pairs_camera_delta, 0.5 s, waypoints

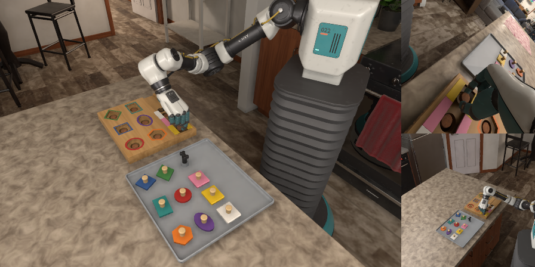R -73 -28 1008, 1 77 64, 72 44 -54, 8, tips 15 30 124, 15 61 125, 7 45 63, -10 42 56, -22 42 51. Base. Camera 662, -1 -77 -64

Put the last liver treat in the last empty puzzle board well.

position x=+1 y=+1 z=+0 rotation rx=+0.1 ry=+0.0 rz=+0.1 grip=+5 thumb thumb_x=+0 thumb_y=-5 thumb_z=+0 index index_x=+0 index_y=+5 index_z=+1 middle middle_x=+0 middle_y=+0 middle_z=+0 ring ring_x=+0 ring_y=-1 ring_z=+0 little little_x=+1 little_y=+0 little_z=+0 | base forward=+0 left=+0 turn_left=+0.0
